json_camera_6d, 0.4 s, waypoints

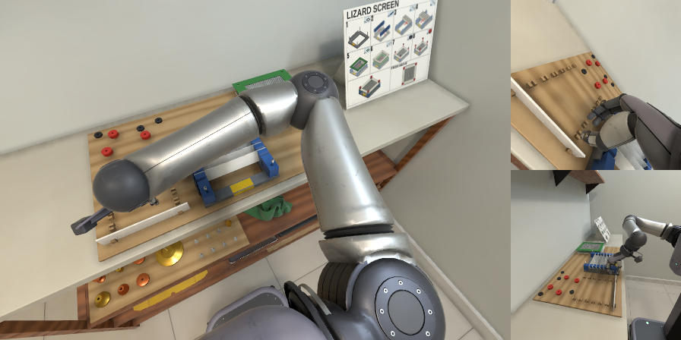R -225 56 483, 1 58 82, -44 -73 52, 18, tips 12 24 104, 20 55 105, 5 55 105, -8 34 55. Base. Head -27 56. Camera 1414, 0 -56 -83
{"arm": {"position": [-0.225, 0.056, 0.483], "rotation": [-0.896, 0.370, -0.245, -0.444, -0.729, 0.521], "gripper": 0.018, "thumb": [0.012, 0.024, 0.104], "index": [0.020, 0.055, 0.105], "middle": [0.005, 0.055, 0.105], "ring": [-0.008, 0.034, 0.055]}, "base": [0.000, 0.000, 0.000], "head": [-0.464, 0.970]}

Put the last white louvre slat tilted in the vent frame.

{"arm": {"position": [-0.263, 0.101, 0.491], "rotation": [-0.893, 0.374, -0.252, -0.451, -0.735, 0.506], "gripper": 0.018, "thumb": [0.012, 0.024, 0.104], "index": [0.020, 0.055, 0.105], "middle": [0.005, 0.055, 0.105], "ring": [-0.008, 0.034, 0.055]}, "base": [0.000, 0.000, 0.000], "head": [-0.463, 0.969]}
